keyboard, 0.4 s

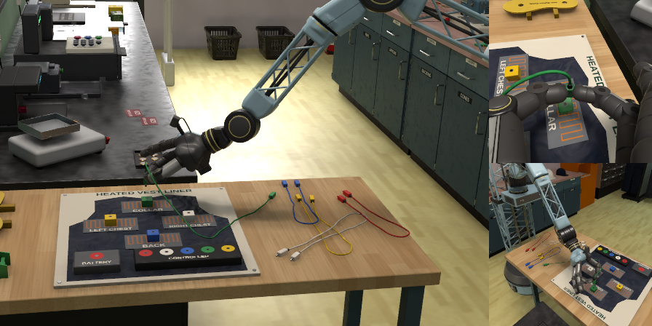R -220 747 1816, -85 52 4, 4 0 100, 5, tips 0 -16 158, 30 94 177, 0 12 161, -30 94 176. Base. Camera 1701, 1 36 93, 100 -4 0

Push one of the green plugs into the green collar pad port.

> d2 f18 s5 l2 x5
